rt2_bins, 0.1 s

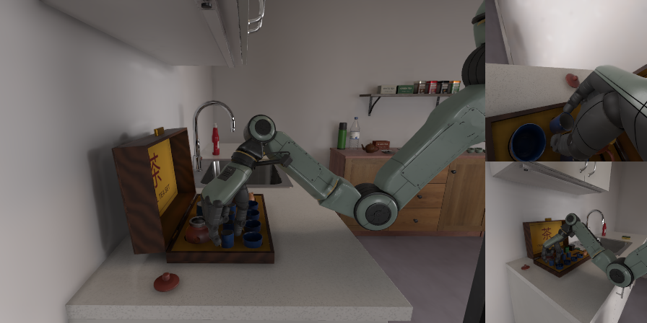R 679 50 53, 1 0 -100, 71 70 1, 24, tips 19 26 149, 20 86 150, 8 52 85, -13 50 74. Base. Camera 628 582 354, 3 -97 -23, -100 -3 0

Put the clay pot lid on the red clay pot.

0 128 128 130 128 128 128 200 128 128 128 128 128 128 128 128 128 128 128 128 128 128 128
